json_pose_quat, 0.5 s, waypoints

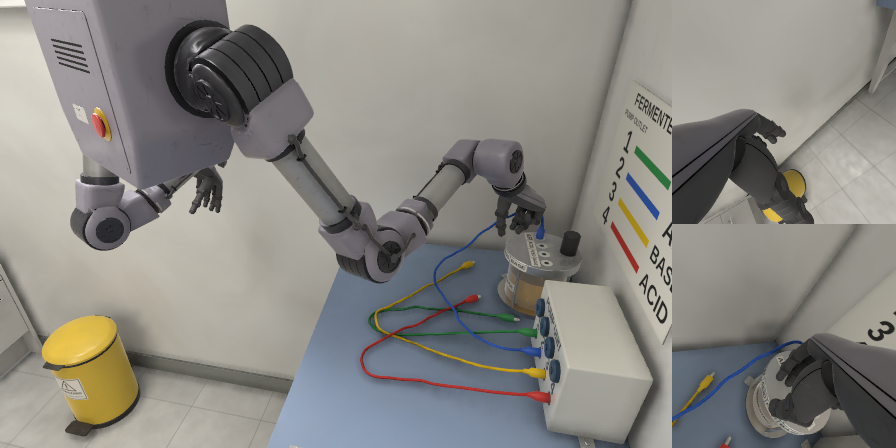R 585 -382 189, -1 8 -100, 95 -32 -4, 25, tips 15 27 125, 22 67 126, 5 67 125, -11 40 66, -27 37 59. L 211 307 154, -47 -2 -88, -78 -47 42, 96, tips 15 12 123, 26 -105 124, 5 -106 125, -16 -106 122, -40 -102 103. Base. Camera -289 -712 713, 61 62 -50, 70 -72 -4
{"right": {"position": [0.585, -0.382, 0.189], "rotation": [0.035, -0.812, -0.583, -0.018], "gripper": 0.025, "thumb": [0.015, 0.027, 0.125], "index": [0.022, 0.067, 0.126], "middle": [0.005, 0.067, 0.125], "ring": [-0.011, 0.040, 0.066], "little": [-0.027, 0.037, 0.059]}, "left": {"position": [0.211, 0.307, 0.154], "rotation": [0.132, 0.832, -0.499, -0.205], "gripper": 0.096, "thumb": [0.015, 0.012, 0.123], "index": [0.026, -0.105, 0.124], "middle": [0.005, -0.106, 0.125], "ring": [-0.016, -0.106, 0.122], "little": [-0.040, -0.102, 0.103]}, "base": [0.000, 0.000, 0.000]}

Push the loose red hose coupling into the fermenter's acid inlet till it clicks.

{"right": {"position": [0.543, -0.367, 0.139], "rotation": [-0.058, -0.600, -0.798, 0.003], "index": [0.022, 0.066, 0.126], "ring": [-0.012, 0.040, 0.065]}, "left": {"position": [0.210, 0.306, 0.154]}}
